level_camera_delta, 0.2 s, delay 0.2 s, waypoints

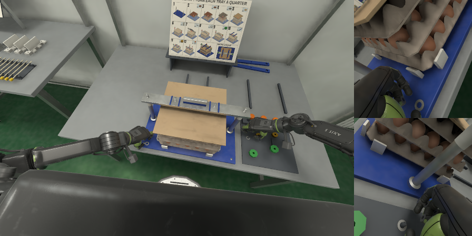R 376 664 289, -1 100 0, -87 0 50, 16, tips 17 25 106, 17 69 108, 7 44 74, -10 40 66, -21 39 60. L -157 669 251, 2 100 2, -69 3 -73, 15, tips 18 -26 106, 17 -69 108, 6 -43 75, -10 -40 66, -21 -39 60. Base. Camera 1413, 0 86 51, 100 0 0

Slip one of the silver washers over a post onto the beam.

R500500500500500500499t501500500i500500500m500499499r500500500l500500500 L501520501501500501501t500500500i501500500m500500500l500500499 B500500500
